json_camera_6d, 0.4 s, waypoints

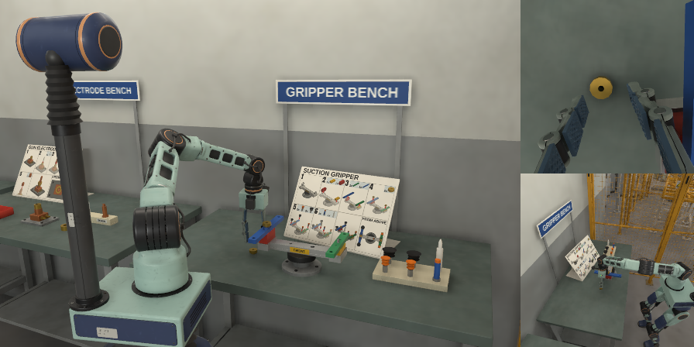R -21 237 1727, 2 96 28, 96 6 -28, 52. Base. Camera 1581, -3 -97 -25
{"arm": {"position": [-0.021, 0.237, 1.727], "rotation": [0.283, -0.274, 0.919, 0.959, 0.060, -0.277], "gripper": 0.052}, "base": [0.000, 0.000, 0.000]}

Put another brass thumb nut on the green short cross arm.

{"arm": {"position": [-0.026, 0.271, 1.741], "rotation": [0.276, -0.274, 0.921, 0.961, 0.059, -0.270], "gripper": 0.042}, "base": [0.000, 0.000, 0.000]}
